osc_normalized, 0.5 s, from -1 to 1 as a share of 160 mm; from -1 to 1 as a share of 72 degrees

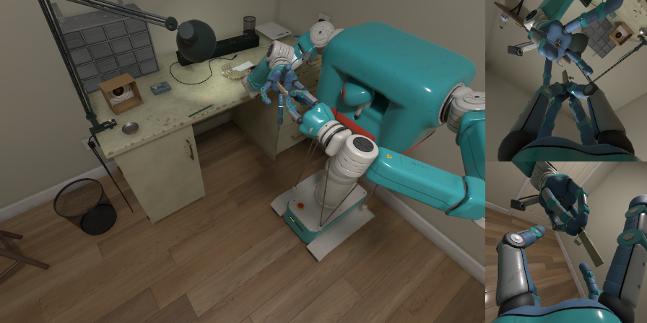R 465 -32 1112, 59 80 -9, 80 -60 -2, 76, tips 0 -48 123, 96 0 108, 0 41 123, -92 0 112. L 476 5 1146, -6 -100 4, 11 -5 -99, 4, tips 0 9 124, 5 0 123, 0 -8 123, -5 0 123. Camera 881 372 1540, -37 -52 -77, -82 57 1

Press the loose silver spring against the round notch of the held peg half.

[-0.098, -0.053, -0.125, 0.014, 0.190, 0.249, 0.39, 0.000, 0.103, 0.000, 0.000, 0.000, 0.000, 0.000, -0.085, 0.001, 0.000, 0.000, 0.000, -0.097, -0.041, -0.144, -0.001, 0.031, 0.088, 1.00, 0.000, 0.001, -0.006, 0.000, 0.000, 0.000, 0.000, 0.000, 0.000, 0.000, 0.000, 0.000]
